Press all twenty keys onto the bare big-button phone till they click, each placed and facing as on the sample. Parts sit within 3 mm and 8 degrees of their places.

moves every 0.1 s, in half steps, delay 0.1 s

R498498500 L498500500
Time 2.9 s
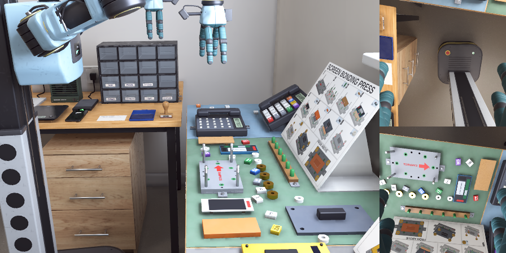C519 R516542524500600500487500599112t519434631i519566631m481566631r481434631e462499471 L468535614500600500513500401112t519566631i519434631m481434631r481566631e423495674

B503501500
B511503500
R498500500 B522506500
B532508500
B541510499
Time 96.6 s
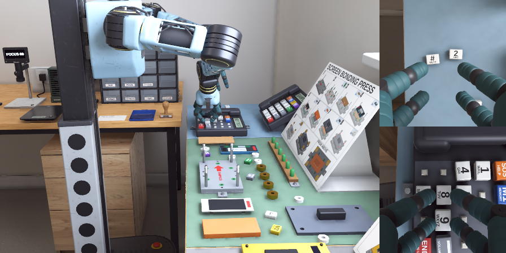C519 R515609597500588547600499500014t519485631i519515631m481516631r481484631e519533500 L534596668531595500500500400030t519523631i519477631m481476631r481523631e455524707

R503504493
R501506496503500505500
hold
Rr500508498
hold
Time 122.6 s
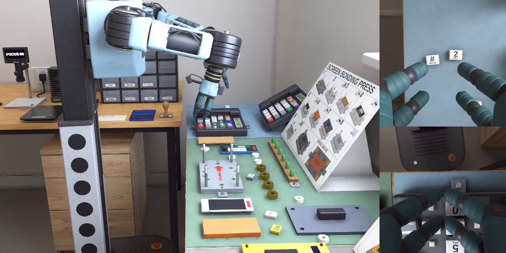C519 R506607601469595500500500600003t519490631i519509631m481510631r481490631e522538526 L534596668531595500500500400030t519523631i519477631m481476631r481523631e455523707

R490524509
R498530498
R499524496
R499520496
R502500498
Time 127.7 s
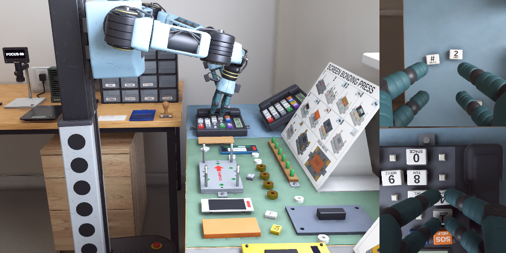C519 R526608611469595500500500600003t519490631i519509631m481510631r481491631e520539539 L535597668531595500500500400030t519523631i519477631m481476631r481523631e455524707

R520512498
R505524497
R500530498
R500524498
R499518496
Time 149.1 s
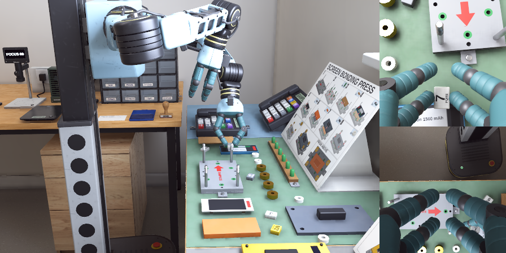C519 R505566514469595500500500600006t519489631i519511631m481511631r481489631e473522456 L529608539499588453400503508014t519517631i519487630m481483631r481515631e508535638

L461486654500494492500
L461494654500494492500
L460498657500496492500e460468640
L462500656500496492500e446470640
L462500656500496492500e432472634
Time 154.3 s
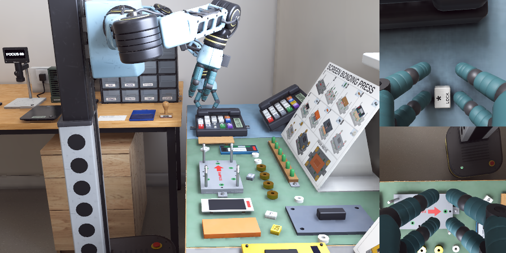C519 R505566514469595500500500600006t519489631i519511631m481511631r481489631e473522456 L517619647498595469400500507022t519519631i519481631m481480631r481520631e466526703

Lt500501500i500501500m500501500r500499500
Lt500498500i500503499m500503499r500497499
hold
hold
hold
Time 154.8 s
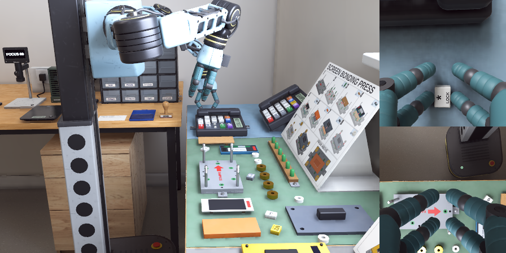C519 R505566514469595500500500600006t519489631i519511631m481511631r481489631e473522456 L517619647499595469400500504015t519516631i519485631m481483630r481517630e466526703

Lt500499500i500501500m500503500r500497500
L498500498i500501500
Li500501500
L500500498
L500500498
Li500498501m500501500r500499500
Lm500502500
Lr500498500
L498494498
L498484498m500502500
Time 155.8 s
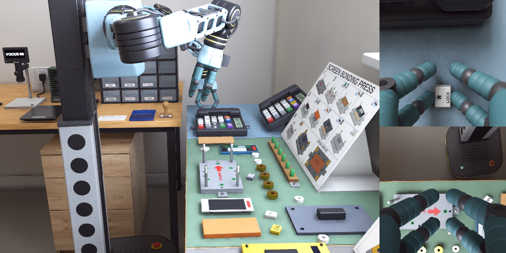C519 R505566514469595500500500600006t519489631i519511631m481511631r481489631e473522456 L517619647499595469400500504013t519515631i519485631m481484631r481517631e466526703

L496454493r500497500
L494416481499498496500m500503500
L486396456498498492500
L479402425499498488500r500496499
L472426396500498484500m500504499
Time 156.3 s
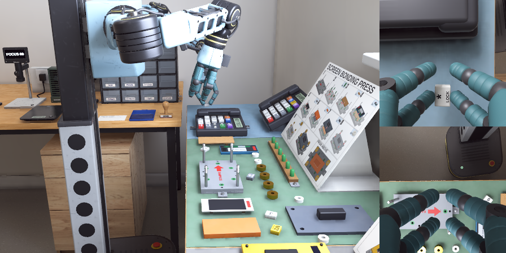C519 R505566514469595500500500600006t519489631i519511631m481511631r481489631e473522456 L516606643502595469400503503013t519515631i519485631m481484632r481516632e462524705

L467456374500496482500
L465482364499496480500
L464504360499496478500
L465526375498498480500m500504498e599516447
L471548398496498482500m500505498r500496498
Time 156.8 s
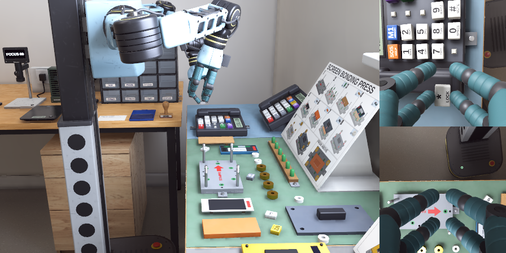C519 R505566514469595500500500600006t519489631i519511631m481511631r481489631e473522456 L511600618515594471401516501013t519515631i519485631m481484632r481516632e471522701

L479556433r500495498
L488550466
L493534487
L496518499500500498500m500505498
L498508500
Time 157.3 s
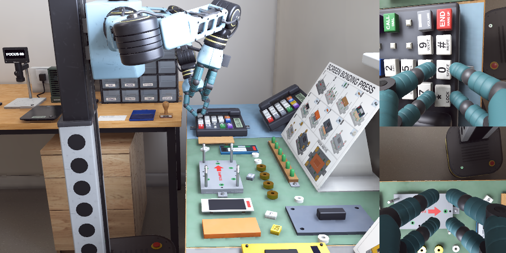C519 R505566514469595500500500600006t519489631i519511631m481511631r481489631e473523456 L508609606521593469402522500013t519515631i519485631m481484631r481516631e483529693

hold
Lr500494498
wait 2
L498500502
L499500504500502500500
L499502504m500506498
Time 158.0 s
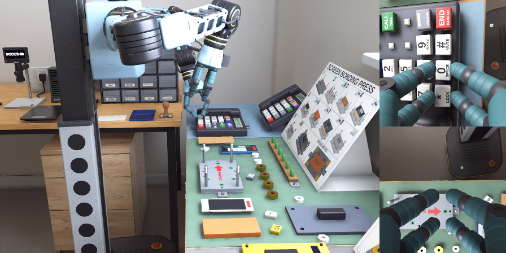C519 R505566514469595500500500600006t519489631i519511631m481511631r481489631e473523456 L508609607521593469403522500013t519515631i519485631m481484631r481516631e483529693

L499504504
hold
Lr500493497
hold
hold
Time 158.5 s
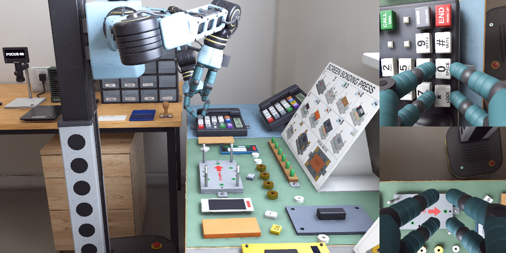C519 R505566514469595500500500600006t519489631i519511631m481511631r481489631e473523456 L508610607521593469403522501013t519515631i519485631m481484631r481515631e483529693

hold
hold
L496496501
Lm500507498
Lr500493498
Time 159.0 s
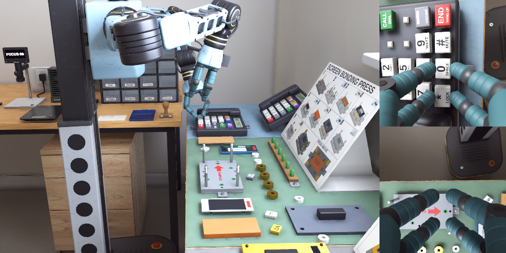C519 R505566514469595500500500600006t519489631i519511631m481511631r481489631e473523456 L508610607521593469403522501013t519515631i519485631m481484631r481515631e483529693

L498502500
hold
hold
hold
R520524463500506500500t500494500i500506500m500506500r500494500 L498500500498500500500t500506501i500494500m500502498r500499499
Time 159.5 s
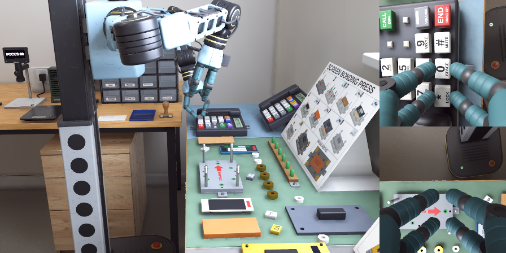C519 R505566514469595500500500600006t519489631i519511631m481511631r481489631e473523456 L508610607521593469403522501013t519515631i519485631m481484631r481515631e483529693

R544550422500514500500t500491500i500509500m500510500r500490500 Lm500501498r500500499
R561572388500520500500i500509500m500509500 Lt500505500m500500498r500501499
R566580374500522498500t500495500 Lm500499499r500501499
R567580372498522498500 Lm500499499r500501499
R568580374498522498500i500501500 L498498500m500498500r500501500
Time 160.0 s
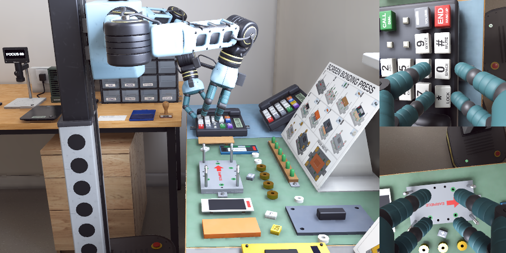C519 R516579495468595505512499599025t519480631i519520631m481520631r481479631e467524455 L508610607521593469402522500025t519520631i519480631m481483630r481518630e483529693

R570580375498520498500 L498486500m500497501r500502501
R570582375497520497500 L499468506500498502500r500503501
R570582373497520497500 L502438528501486504500
R568582374497522497500e556512514 L507416556500472508500
R567586378497522497500e571516523 L510420596498454511500m500499501
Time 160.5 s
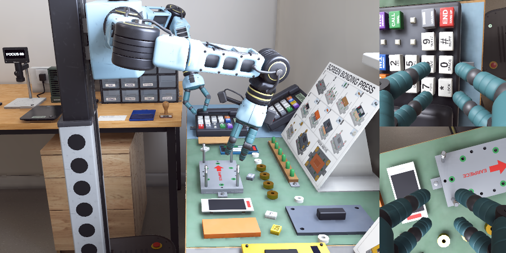C519 R531595470469594510527499596025t519479631i519521631m481521631r481479631e474526457 L508602610521593470402520495025t519520631i519479631m481480631r481520631e479525697

R564590385495520497500e581522533 L510442627497440515500
R554598404495516497500 L514470651496430517500
R540598425495512497500 L514488659494426518500
R524584453 L515496663491426516500
R511564477 L512500661491428516500
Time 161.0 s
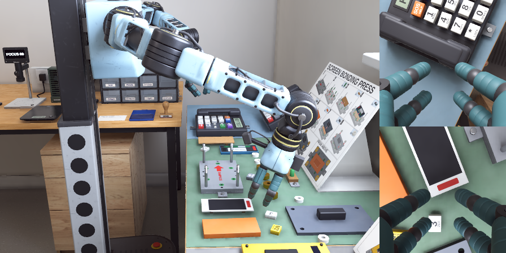C519 R541614451470594513538499593025t519479631i519521631m481521631r481479631e490533464 L512595638523594477413509451025t519520631i519479631m481479631r481520631e451524708

R503536493 L509506650491434514500
L505512628492444512500
L501512586495462507500
hold
L502502516
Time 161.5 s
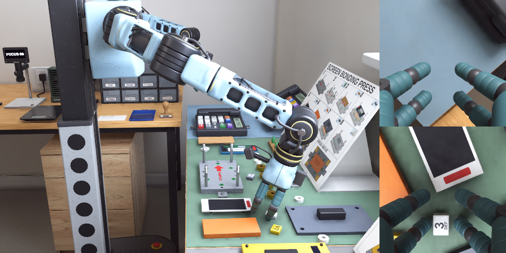C519 R542619450471595512538500593025t519479631i519521631m481520631r481479631e492535466 L513596661523595479434500425025t519520631i519479631m481479631r481520631e436526708

Rr500501500
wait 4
L500498498
hold
hold
R500502498500504500500t500505500i500495500m500495500r500506500
R501500496500506500500
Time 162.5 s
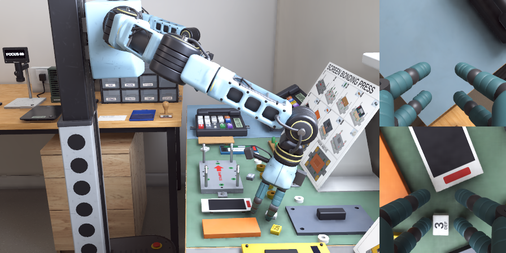C519 R542619450471595512538500592024t519480631i519520631m481520631r481479631e491535466 L514596662524595480436500424025t519520631i519479631m481479631r481520631e435526708

Rt500505500i500495500m500495500
Rt500502499i500496499m500496499r500504499
Rt500502499i500497499m500496499r500504499
Rt500501500i500499500m500498500r500502500
R498500500t500500501m500498500
Ri500501501
R498494500m500497499
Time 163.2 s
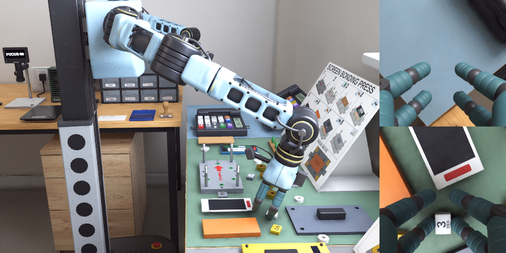C519 R542619449472595512540500591014t519485631i519515631m481517631r481484631e492535466 L514596662524595480435500424025t519520631i519479631m481479631r481520631e435526708

R498484500r500502499
R496452511502496500500
R494410528502488500500m500497500r500503499
R489390560500476500500m500496500
R483400598500460500500
